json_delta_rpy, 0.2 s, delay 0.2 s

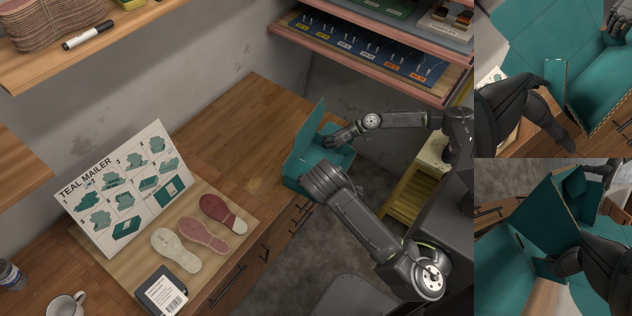R 540 -282 952, 71 4 -70, -5 100 0, 0, tips 12 31 104, 19 41 104, 4 41 104, -11 41 102, -23 41 92. L 446 -26 988, 32 -11 -94, -94 12 -33, 81, tips 11 23 97, 15 -97 100, 3 -110 99, -13 -107 94, -24 -88 86. Base. Camera 221 696 2082, 39 -47 -79, -76 -65 1

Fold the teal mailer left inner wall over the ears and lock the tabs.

{"right": {"position": {"x": -0.1, "y": 1.2, "z": 0.1}}, "left": {"position": {"x": 4.0, "y": -0.2, "z": -2.3}, "rotation": {"roll": -0.2, "pitch": -2.5, "yaw": 0.5}, "index": {"index_x": 1.8, "index_y": -4.9, "index_z": -3.3}}}
